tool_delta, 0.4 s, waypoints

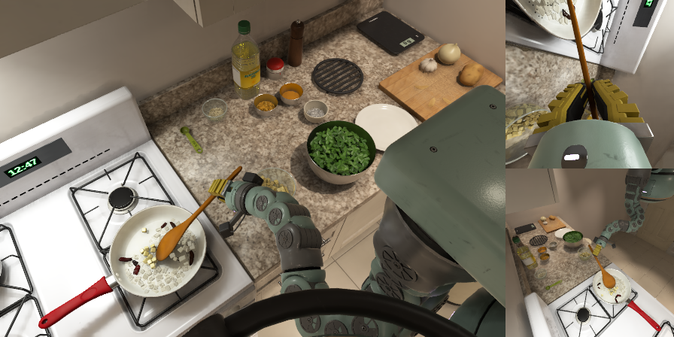R -93 757 428, -66 56 49, -59 -80 11, 5. Camera 935, -2 84 55, 100 2 0

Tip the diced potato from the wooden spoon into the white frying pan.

R500500500500500500495
